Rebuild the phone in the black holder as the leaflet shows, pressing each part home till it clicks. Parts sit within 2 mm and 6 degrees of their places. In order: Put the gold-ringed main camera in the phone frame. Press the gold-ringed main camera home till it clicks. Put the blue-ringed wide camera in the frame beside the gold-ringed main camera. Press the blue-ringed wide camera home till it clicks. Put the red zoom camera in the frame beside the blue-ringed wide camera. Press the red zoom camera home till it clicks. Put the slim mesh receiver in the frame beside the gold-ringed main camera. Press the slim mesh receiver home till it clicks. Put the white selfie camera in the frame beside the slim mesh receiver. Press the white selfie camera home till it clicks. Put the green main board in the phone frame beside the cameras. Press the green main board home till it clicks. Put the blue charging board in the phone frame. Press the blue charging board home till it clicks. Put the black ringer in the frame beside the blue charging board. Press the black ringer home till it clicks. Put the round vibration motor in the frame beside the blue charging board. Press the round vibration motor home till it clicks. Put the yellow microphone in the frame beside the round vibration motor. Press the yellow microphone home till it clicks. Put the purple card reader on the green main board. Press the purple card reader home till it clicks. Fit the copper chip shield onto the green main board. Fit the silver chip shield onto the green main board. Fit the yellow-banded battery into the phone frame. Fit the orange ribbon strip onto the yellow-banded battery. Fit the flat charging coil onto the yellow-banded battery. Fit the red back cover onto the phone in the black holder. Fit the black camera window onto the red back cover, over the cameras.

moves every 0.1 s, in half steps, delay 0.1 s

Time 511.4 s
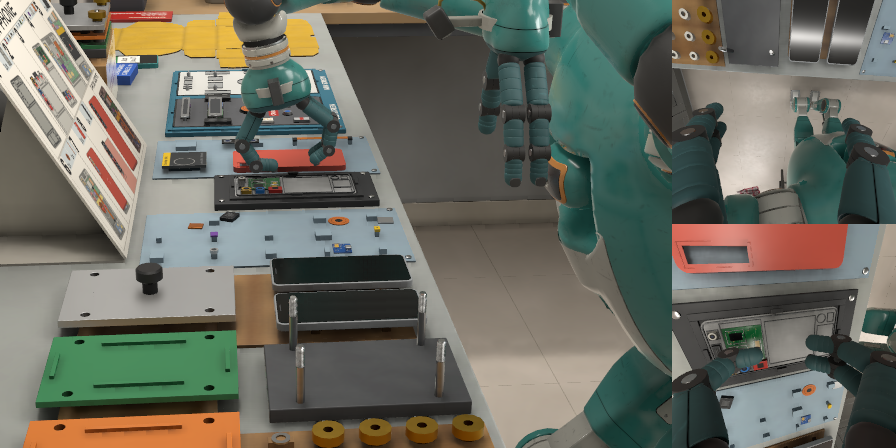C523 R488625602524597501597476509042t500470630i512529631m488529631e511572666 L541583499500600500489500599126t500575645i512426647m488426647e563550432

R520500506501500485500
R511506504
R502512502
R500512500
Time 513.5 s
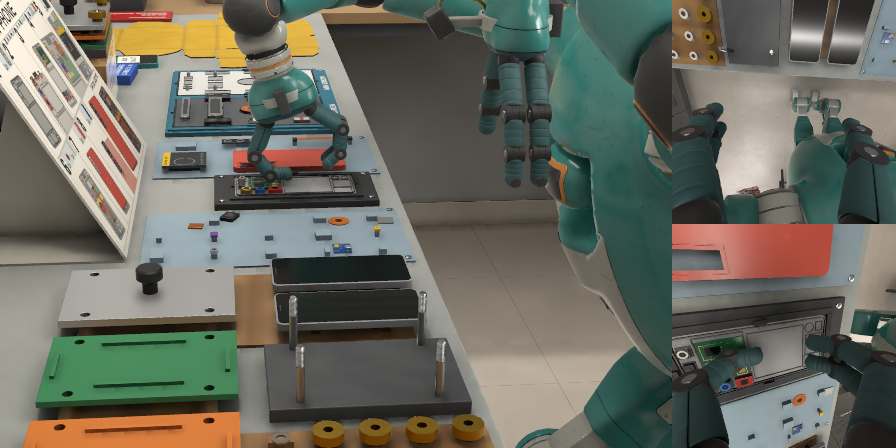C523 R491627604531595502595469510041t500470629i512529631m488529631e512573668 L541583499500600500489500599126t500575645i512426647m488426647e563550432

R501504506
hold
Rt500499501
hold
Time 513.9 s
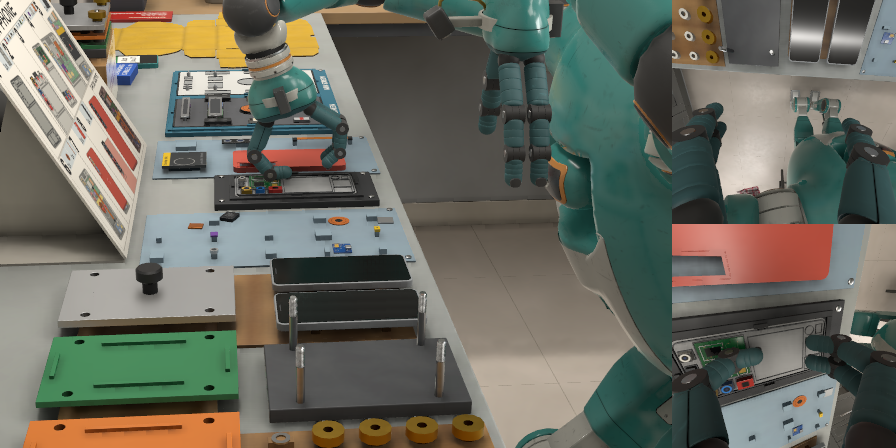C523 R491628605531595502595469510041t500470629i512529631m488529631e512573668 L541583499500600500489500599126t500575645i512426647m488426647e563550432

hold
R500500502
R500496502
R498490500500500500500
R496484499499500506500
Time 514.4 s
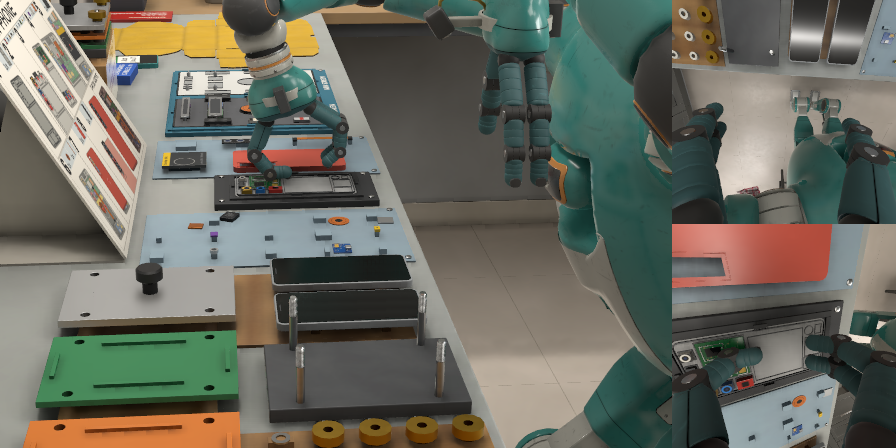C523 R491627605531595502594469510042t500470630i512529631m488529631e512573668 L541583499500600500489500599126t500575645i512426647m488426647e563550432

R489486496499500515500
R483492496499500523500t500501499
R479498496497500525500
R478504495495500526500
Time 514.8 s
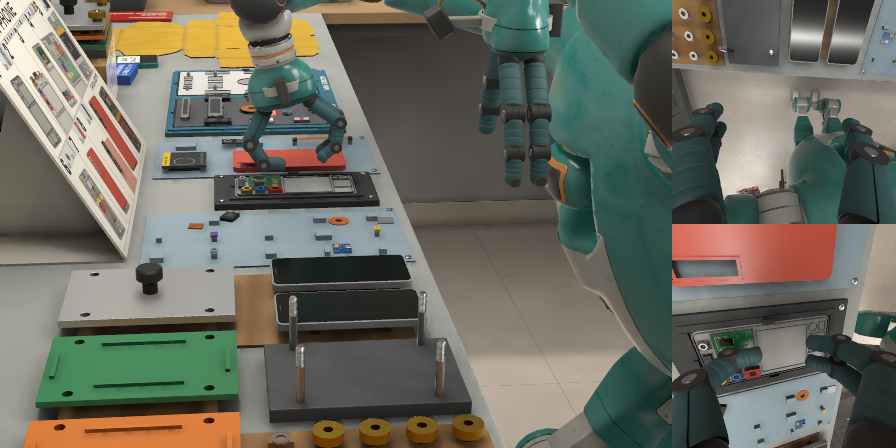C523 R489625605521598501597479510042t500470630i512529631m488529631e513571669 L541583499500600500489500599126t500575645i512426647m488426647e563550432

R485512497498500519500
R491518498498500511500
R496520499499500504500
R500516500
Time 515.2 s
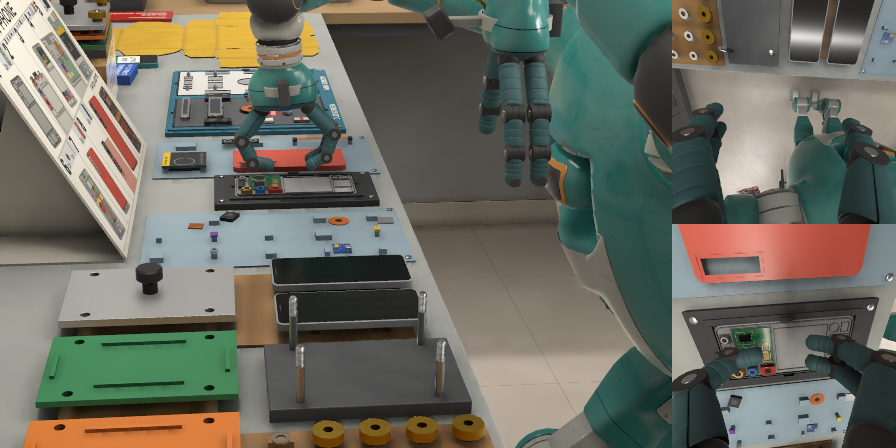C523 R485627604507600499599493510041t500470629i512529631m488529631e515571671 L541583499500600500489500599126t500575645i512426647m488426647e563550432

R500512500
R500512500
R500514500
R502518500
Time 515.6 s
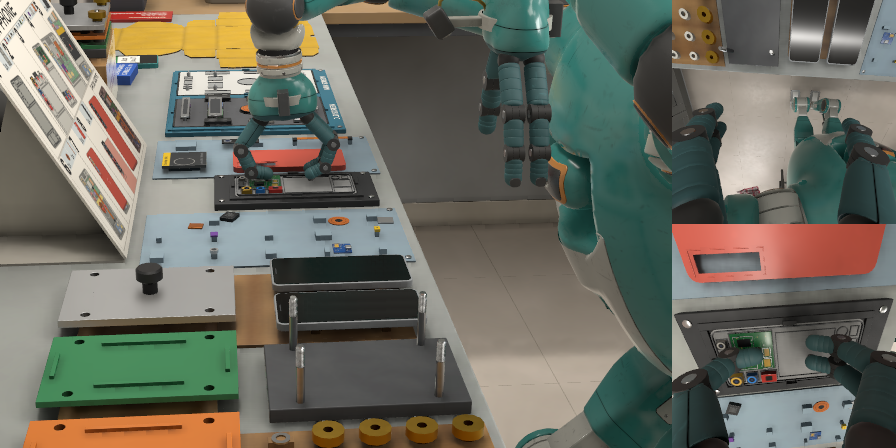C523 R484630604507600499599493510041t500471629i512529631m488529631e515572671 L541583499500600500489500599126t500575645i512426647m488426647e563550432

R502524500t500499502
R504526501t500498503
R504526501t500497505
R506526501501500496500t500496506
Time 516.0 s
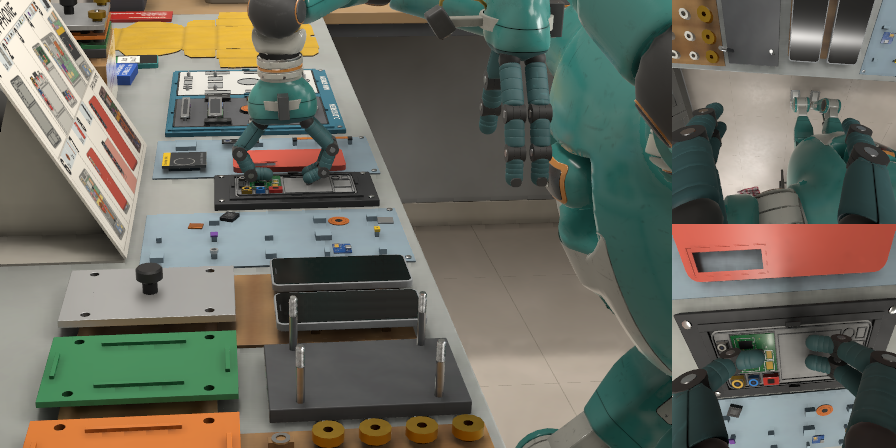C523 R484631603504600499599496510039t500473625i512529631m488529631e515573671 L541583499500600500489500599126t500575645i512426647m488426647e563550432

Rt500495507e497500497
Rt500495508
Rt500494508
Rt500494509
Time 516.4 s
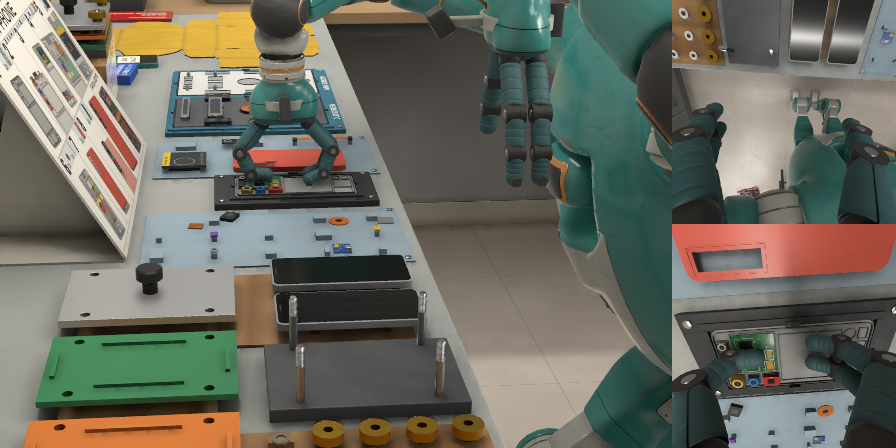C523 R484631603503600498600497509039t500473625i512529631m488529631e515572672 L541583499500600500489500599126t500575645i512426647m488426647e563550432

Rt500493509
R505530503t500492509
R505534503t500492510
R507534503t500491510
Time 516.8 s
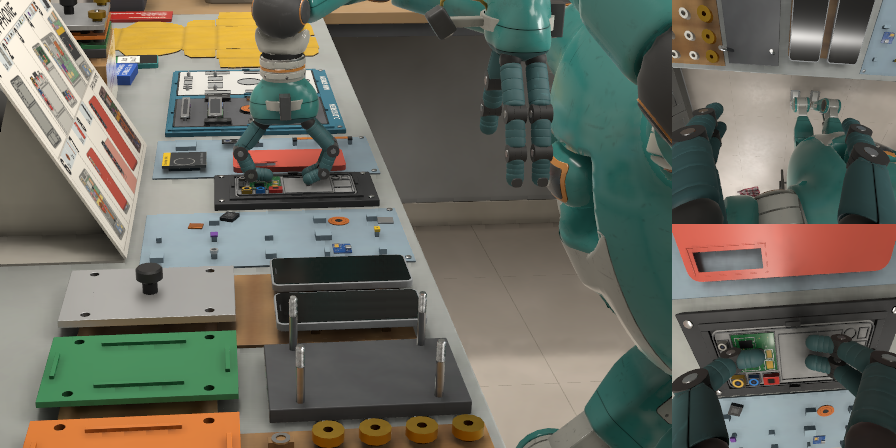C523 R484631603502600498600498509039t500473627i512529631m488529631e516572672 L541583499500600500489500599126t500575645i512426647m488426647e563550432

R507536503t500490510
Rt500489510
Rt500488510
Rt500488511
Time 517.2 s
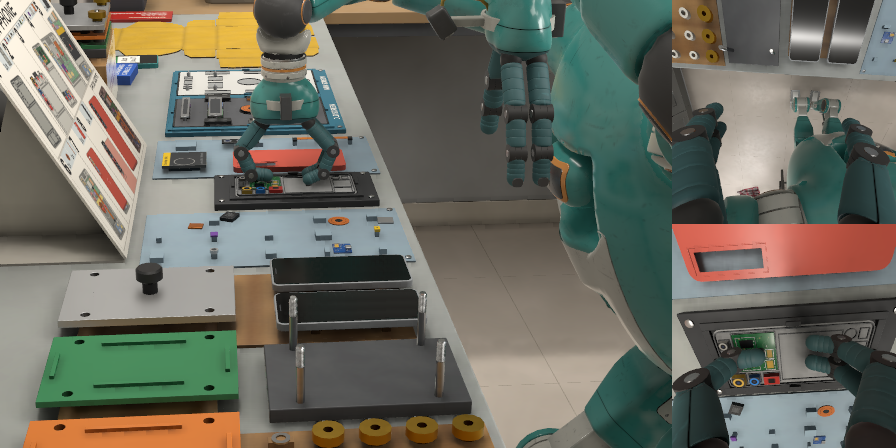C523 R484631603501600498600499509039t500473627i512529631m488529631e516572672 L541583499500600500489500599126t500575645i512426647m488426647e563550432

Rt500487511
R505532503t500495507i500496500m500496500
R505512503t500499503i500495500m500495500
R506490501503502487500t500500501i500495500m500495500
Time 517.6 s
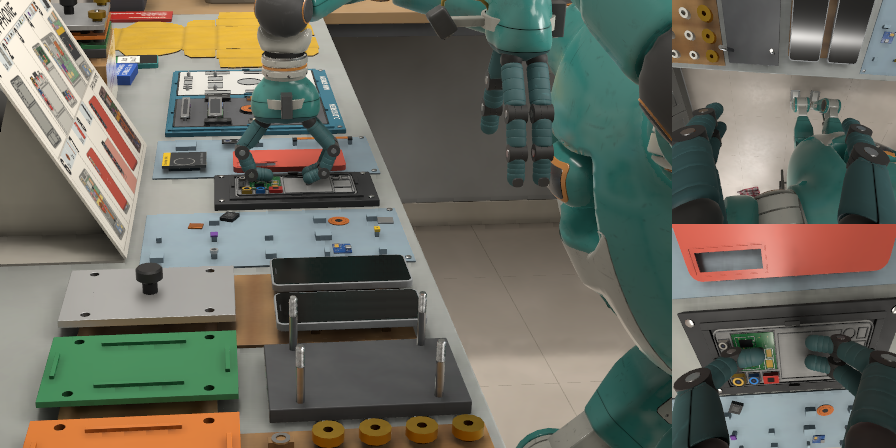C523 R484631603502600498600499509038t500472629i512527631m488527631e516572672 L541583499500600500489500599126t500575645i512426647m488426647e563550432

R508478490502510491500t500501500i500495500m500495500
R510470473499522496500t500504499
R517474447500544500500t500504499
R523486425500564502500t500504500
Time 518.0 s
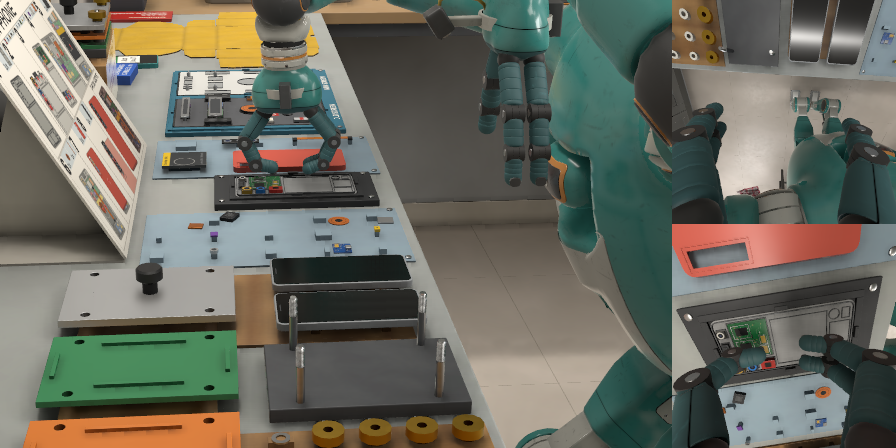C523 R486626599505600498600495496031t500474630i512522630m488522631e514570670 L541583499500600500489500599126t500575645i512426647m488426647e563550432

R525494417500574502500t500502499i500497499m500497499e462494447
R527498416500576502500t500502500i500500501m500499500e462490441
R527498416500574502500t500502499i500497499m500497499e465492434
R526500414502574502500t500501500i500501500m500501500e464490428
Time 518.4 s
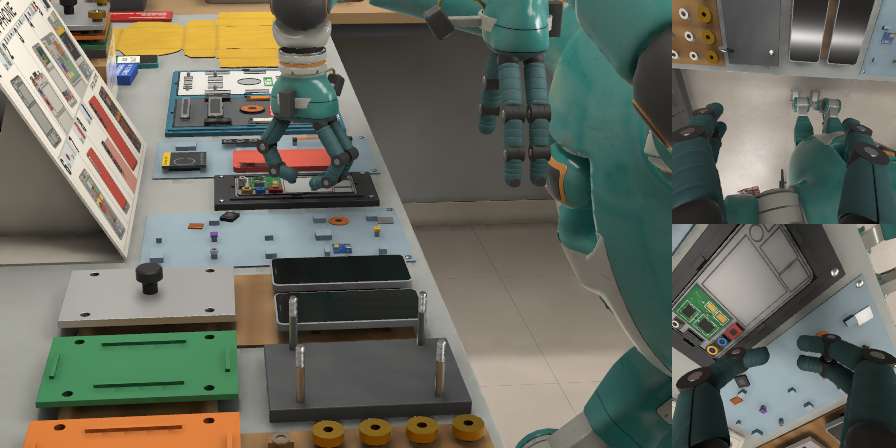C523 R492624581502600497583496445026t500477629i512521631m488520630e507569659 L541583499500600500489500599126t500575645i512426647m488426647e563550432

R526502414502576502500i500501500
R527502416502574502500
R524504425500568502500
R520506434500560502500
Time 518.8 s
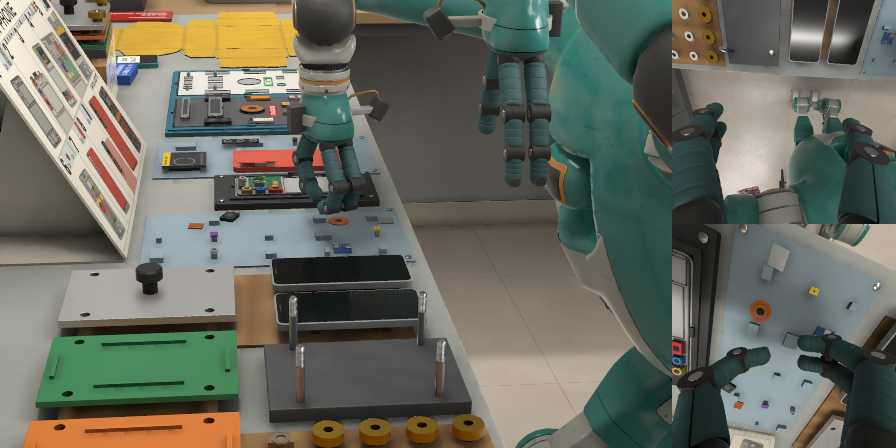C523 R498625563500600499542499409026t500478629i512521630m488521630e499567641 L541583499500600500489500599126t500575645i512426647m488426647e563550432

R516508449500544500500
R511510467500530500500
R505510485500516500500
R501508496
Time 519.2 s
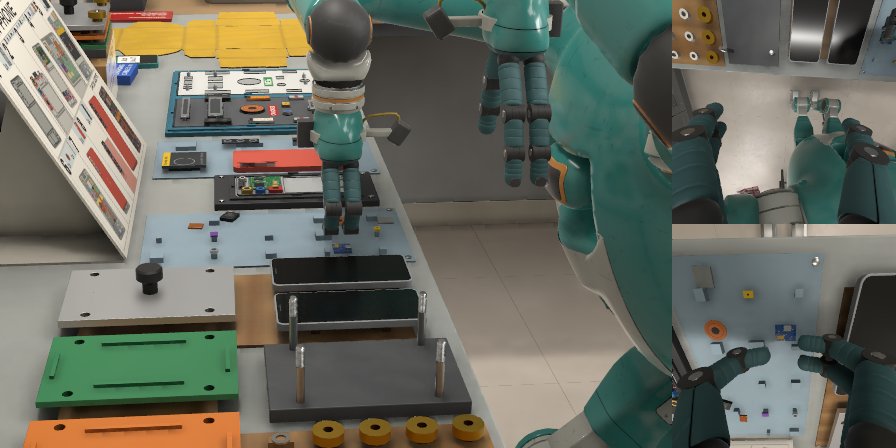C523 R501626553499600499513500401026t500478629i512521630m488521630e497567629 L541583499500600500489500599126t500575645i512426647m488426647e563550432

hold
R500502500500500500500
hold
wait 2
R513512501
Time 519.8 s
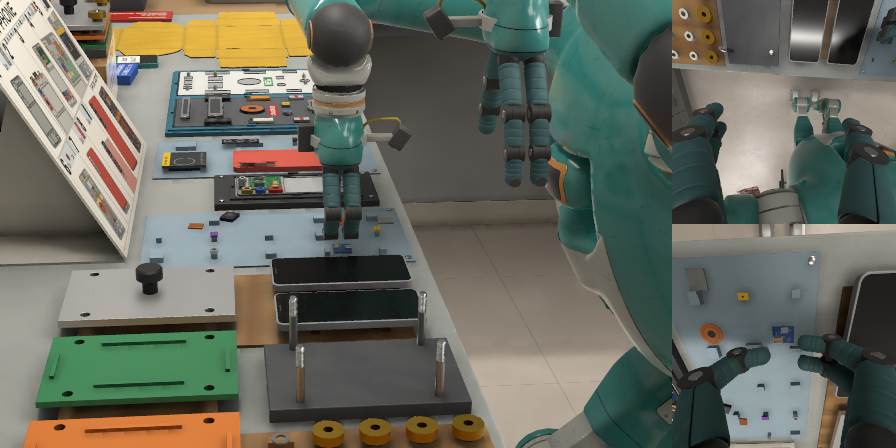C523 R501627553499600500512500401026t500478629i512521630m488521630e497568628 L541583499500600500489500599126t500575645i512426647m488426647e563550432

R525524503
R519524502e500504498
R506518501
R500514500
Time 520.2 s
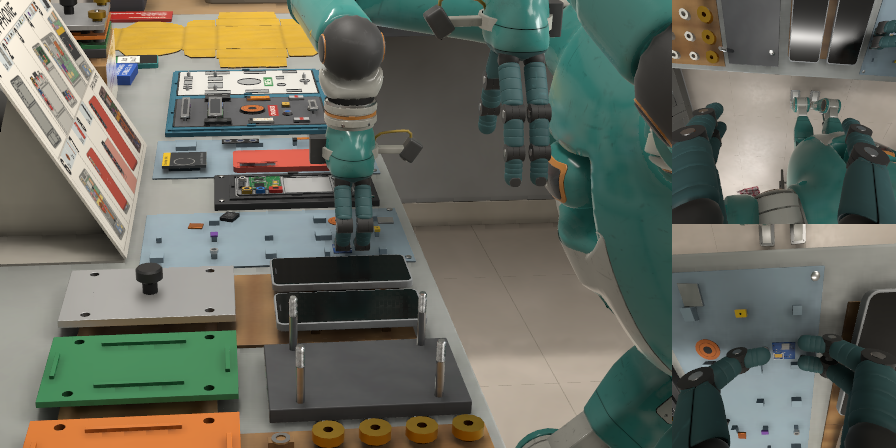C523 R505631553499600500512500401026t500478629i512521630m488521630e497569628 L541583499500600500489500599126t500575645i512426647m488426647e563550432

R500510500
R500504500
hold
R500502500
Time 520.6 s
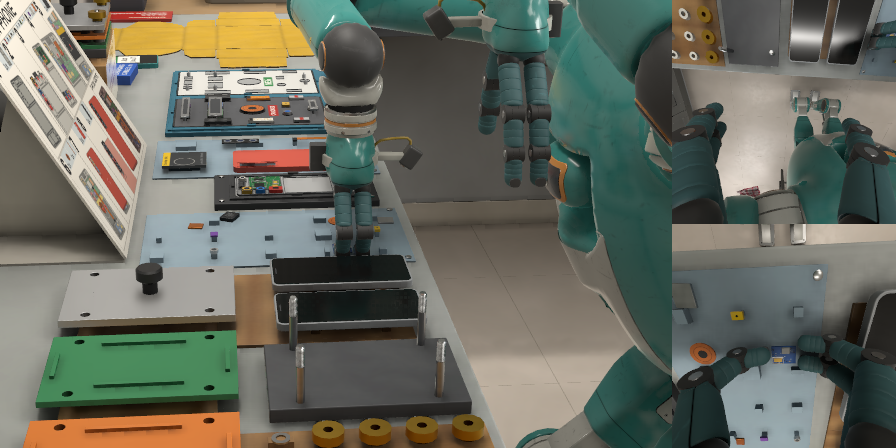C523 R505633553499600500512500401026t500478629i512521630m488521630e496570628 L541583499500600500489500599126t500575645i512426647m488426647e563550432

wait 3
Rt500505500i500495500m500495500
hold
Ri500495500
Rt500500501i500495500m500498500
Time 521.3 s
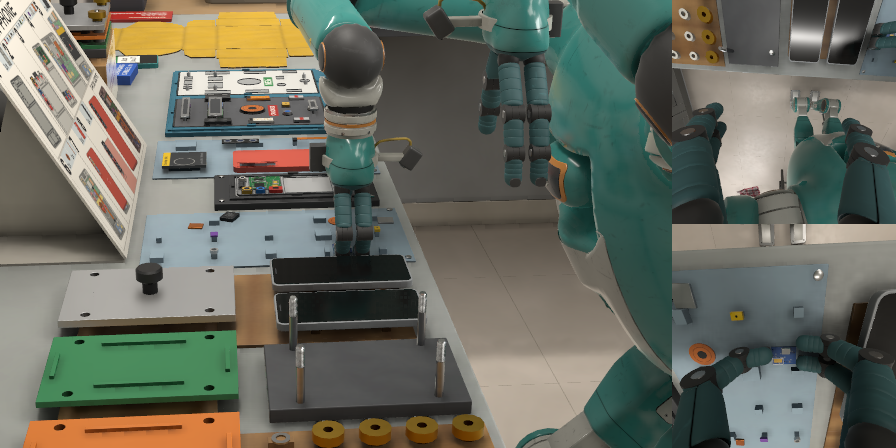C523 R505633553499600500512500401020t500481629i512518631m488518630e496570628 L541583499500600500489500599126t500575645i512426647m488426647e563550432

Rt500498500i500495500m500500499
Ri500495500
Ri500495500
Ri500495500m500500501
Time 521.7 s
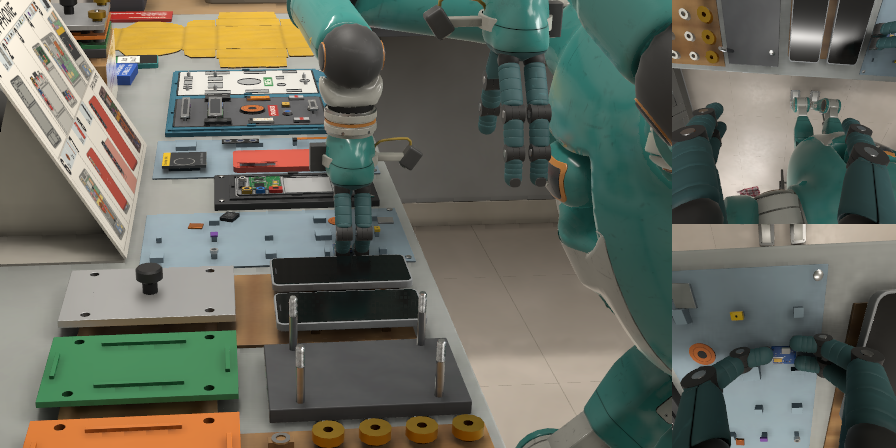C523 R505633553499600500512500401018t500480630i512513631m488518630e496570628 L541583499500600500489500599126t500575645i512426647m488426647e563550432

Ri500495500m500501501
Ri500495500
Rt500502500i500498500m500499500
Rt500504499i500499499m500498499
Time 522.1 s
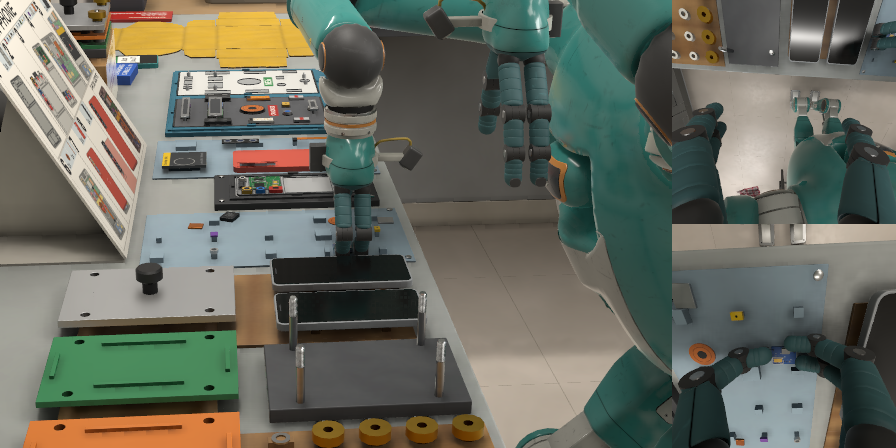C523 R505633553499600500512500401016t500479630i512507631m488519631e496570628 L541583499500600500489500599126t500575645i512426647m488426647e563550432

Rt500505500i500498500m500497500
Rt500506500m500495500
Rt500502499i500499500m500498499
Rt500503498i500499499m500496498
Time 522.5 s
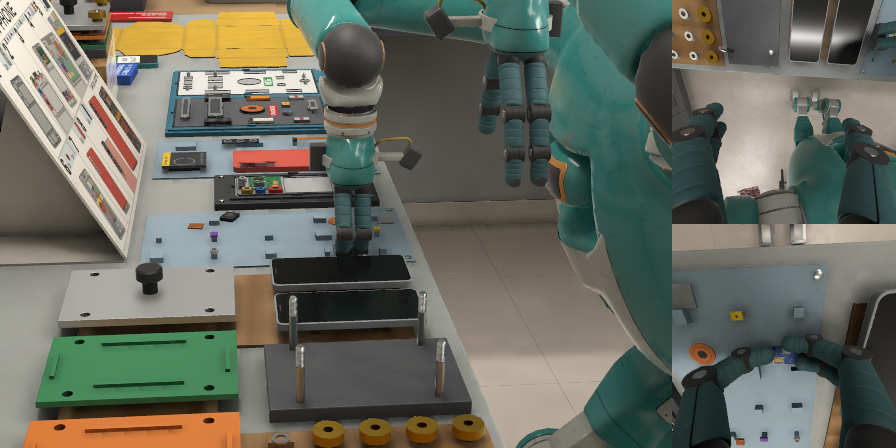C523 R505633553499600500512500401013t500482630i512505630m488518631e496570628 L541583499500600500489500599126t500575645i512426647m488426647e563550432

Rt500503497
Rt500505498i500498499m500495498
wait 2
R500490500
R500478502
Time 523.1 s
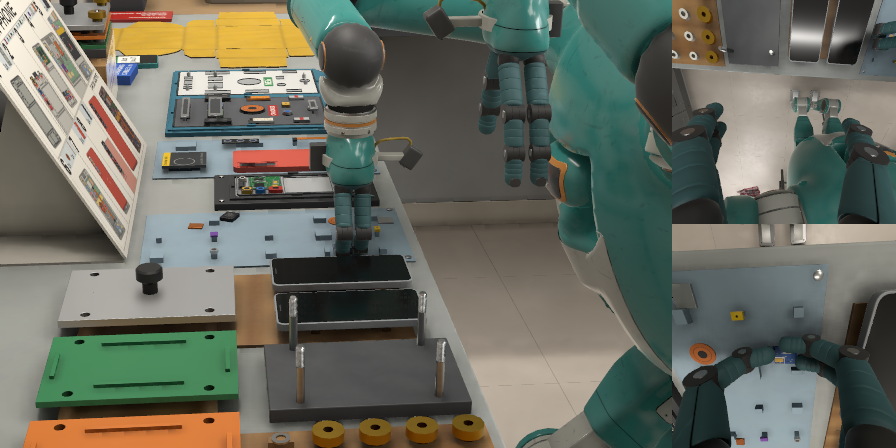C523 R505633553499600500512500401011t500482630i512503629m488519631e496570628 L541583499500600500489500599126t500575645i512426647m488426647e563550432

R500466518
R499460541498498500500
R499468572
R501482596498500498500
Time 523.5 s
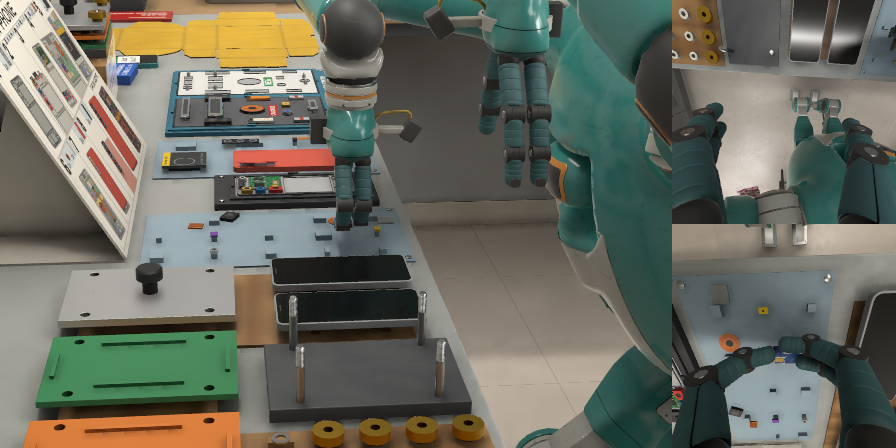C523 R504626560499600498513499401011t500483630i512503629m488519632e498567633 L541583499500600500489500599126t500575645i512426647m488426647e563550432

R501494606498500498500
R499498609498498498500e554490615
R499502607498498498500
R498502605
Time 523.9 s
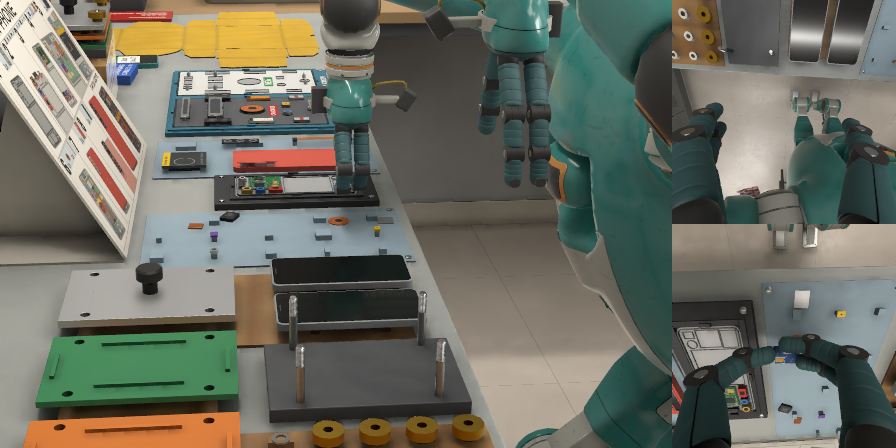C523 R504624583500600496513496401011t500483630i512503629m488519632e507565657 L541583499500600500489500599126t500575645i512426647m488426647e563550432

R500506592498500500500
R500510574
R499514549
R500516527
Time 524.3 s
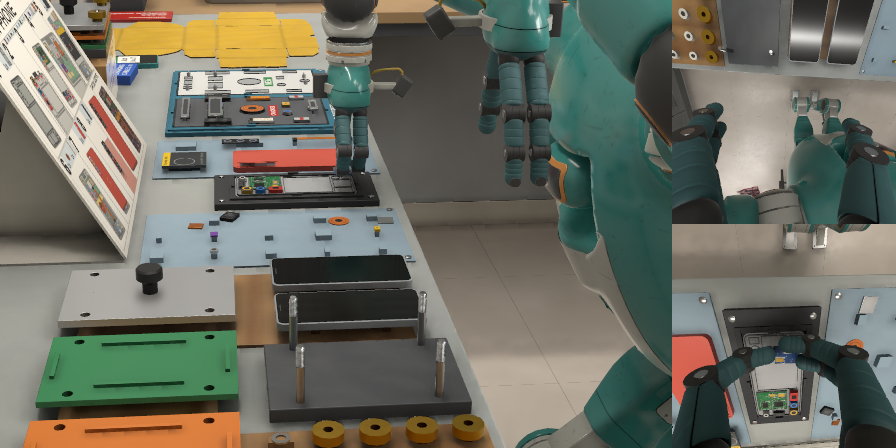C523 R504626602500600494513494401011t500483630i512503629m488519632e522565677 L541583499500600500489500599126t500575645i512426647m488426647e563550432

R500518510
R498516502
R500512500500500498500
R500508500
